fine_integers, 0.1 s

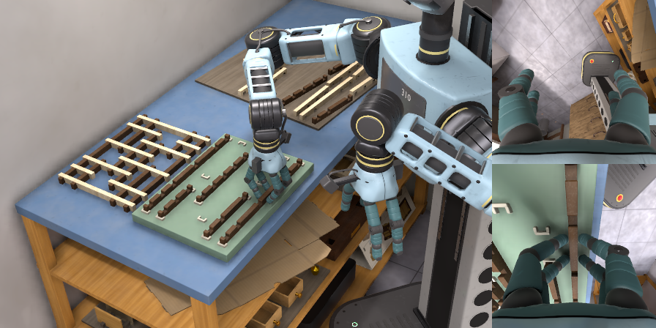R 389 -104 841, 1 0 -100, -61 79 0, 13, tips 18 -16 131, 19 14 131, -19 15 131, -19 -15 131. L 342 330 1086, 0 0 -100, 0 -100 0, 112, tips 19 65 131, 19 -65 131, -19 -65 131, -19 65 131. Base. Camera 770 1152 1911, -20 -77 -60, -95 29 -6
38883,-10423,84056,-10188,29631,23,1319,1819,-1550,13060,1857,1390,13084,-1857,1466,13063,-1857,-1478,13067,34157,32988,108567,31411,2,-41,11170,1857,6505,13108,1857,-6500,13111,-1857,-6500,13111,-1857,6505,13108,0,0,0

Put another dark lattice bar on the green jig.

38884,-10428,84047,-10183,29630,23,1777,1818,-1597,13057,1857,1737,13087,-1857,1674,13066,-1857,-1641,13064,34175,32992,108564,31419,-7,-37,11170,1857,6510,13104,1857,-6507,13104,-1857,-6507,13105,-1857,6514,13101,0,-6,2
